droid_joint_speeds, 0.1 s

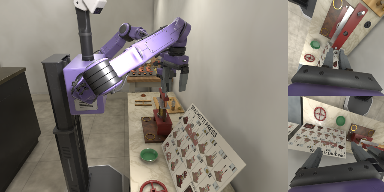R joints 148 59 61 99 -7 -137 65, 438 -312 412, 0 0 -100, -41 91 0, 94. L joints 138 -7 55 76 -6 -83 11, 463 -102 298, 3 -8 -100, 95 32 0, 20. Torso joints 714. Base. Camera 229 -991 673, 12 90 -41, 99 -12 1

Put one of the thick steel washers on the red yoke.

[0.00, 0.01, 0.00, 0.00, 0.00, 0.00, 0.00, 0.00, -0.03, -0.03, -0.02, 0.01, -0.03, 0.06, -0.01, 1.00, 0.000, 0.000, 0.000, 0.00]
